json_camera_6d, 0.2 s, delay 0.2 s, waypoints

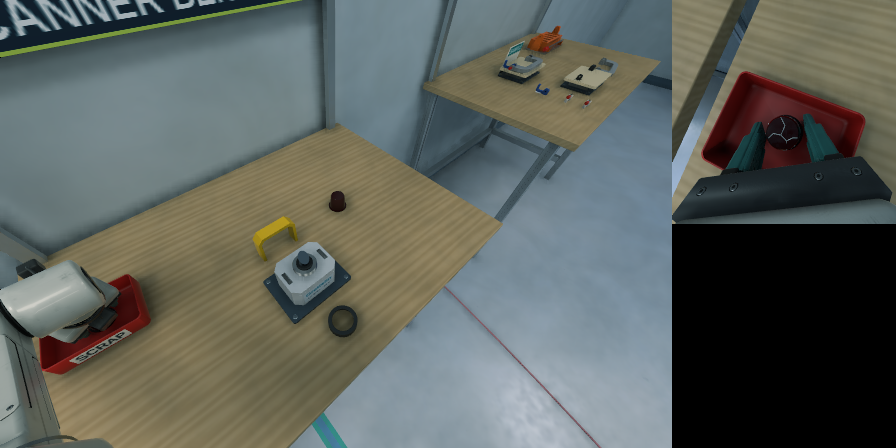R -478 183 519, -50 39 77, 34 -73 59, 53. Base. Head -26 51. Camera 1393, 0 -63 -78
{"arm": {"position": [-0.478, 0.183, 0.519], "rotation": [-0.796, -0.561, -0.228, 0.344, -0.729, 0.592], "gripper": 0.053}, "base": [0.000, 0.000, 0.000], "head": [-0.462, 0.887]}

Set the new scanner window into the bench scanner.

{"arm": {"position": [-0.478, 0.179, 0.514], "rotation": [-0.797, -0.562, -0.222, 0.349, -0.728, 0.590], "gripper": 0.066}, "base": [0.000, 0.000, 0.000], "head": [-0.479, 0.882]}
